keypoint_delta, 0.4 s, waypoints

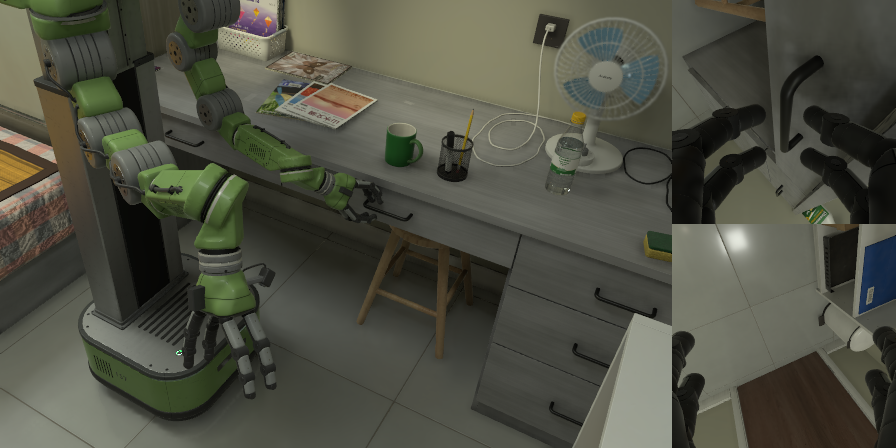R -129 711 588, 6 90 -44, 71 -35 -62, 126, tips 18 -74 147, 18 74 147, -18 74 147, -18 -74 147. L 132 939 1331, 79 58 22, 35 -71 61, 27, tips 18 21 146, 18 -21 146, -18 -21 146, -18 21 146. Camera 997, 2 60 80, 100 -4 0

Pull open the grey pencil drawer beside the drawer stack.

R500500500 L518514506496509491504492506t500494500i500507500m500507500r500493500
